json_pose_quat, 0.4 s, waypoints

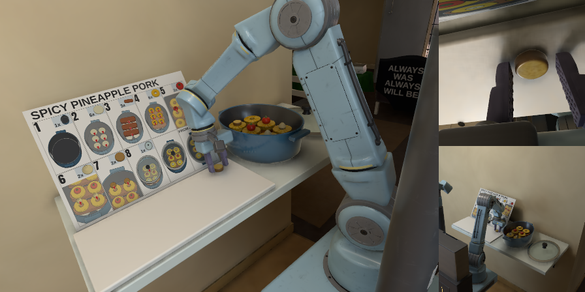R 434 130 30, -18 0 -98, 1 -100 0, 37. Camera -124 479 432, 73 -50 -46, -61 -79 -11
{"arm": {"position": [0.434, 0.130, 0.030], "rotation": [0.001, 0.996, 0.005, -0.090], "gripper": 0.037}}

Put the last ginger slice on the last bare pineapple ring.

{"arm": {"position": [0.433, 0.130, 0.030], "rotation": [0.001, 0.996, 0.005, -0.089], "gripper": 0.024}}
